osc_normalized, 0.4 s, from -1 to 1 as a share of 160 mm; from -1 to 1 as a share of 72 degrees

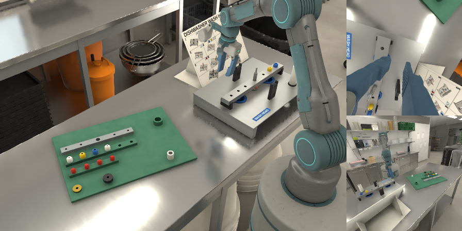R 643 -28 208, 10 3 -99, 94 33 10, 33. Base. Camera -457 710 1041, 70 -32 -64, -42 -91 1

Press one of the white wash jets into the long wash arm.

[-0.070, 0.576, -0.096, 0.000, 0.000, 0.000, 0.27, 0.000, 0.000, 0.000]
